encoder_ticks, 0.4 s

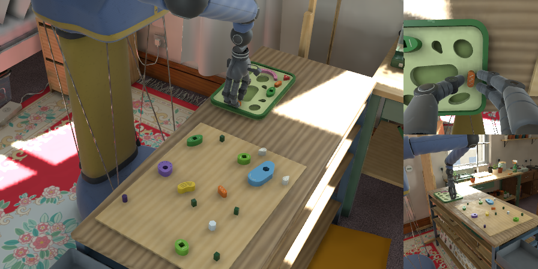R joints 98 12 -119 116 -63 -5 -81, 572 50 39, 0 -1 -100, 3 -100 1, 25, tips 0 -25 176, 15 22 178, -15 23 178. Torso joints 788. Base. Camera 1455 -1329 1185, -47 62 -63, 79 61 1
3158,2181,699,3366,1328,1991,1129,25,0,-25,176,15,22,178,-15,23,178,788,0,0,2048

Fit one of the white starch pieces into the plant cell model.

3181,2200,712,3373,1318,2017,1181,25,0,-24,177,15,23,178,-15,24,179,789,0,0,2048
